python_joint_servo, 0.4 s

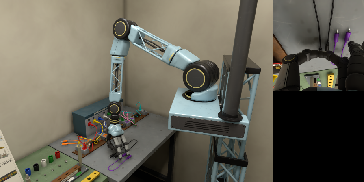R joints 22 63 11 119 -33 1 -136, 543 -59 36, 0 16 -99, -89 46 8, 0, tips 0 -10 157, 30 101 174, 0 6 157, -30 101 174. Torso joints 736. Base. Camera 78 1042 832, 26 -91 -32, -96 -28 1
arm.servo_j([0.385, 1.098, 0.186, 2.079, -0.575, 0.025, -2.380])
arm.gripper.move(0.000)
arm.move_thumb(0.000, -0.010, 0.157)
arm.move_index(0.030, 0.101, 0.174)
arm.move_middle(0.000, 0.006, 0.157)
arm.move_ring(-0.030, 0.101, 0.174)
torso.move(0.736)
base.move(0.000, 0.000, 0.000)

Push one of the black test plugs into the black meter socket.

arm.servo_j([0.391, 1.078, 0.200, 2.085, -0.575, 0.044, -2.376])
arm.gripper.move(0.025)
arm.move_thumb(0.000, -0.027, 0.158)
arm.move_index(0.030, 0.119, 0.161)
arm.move_middle(0.000, 0.024, 0.160)
arm.move_ring(-0.030, 0.124, 0.158)
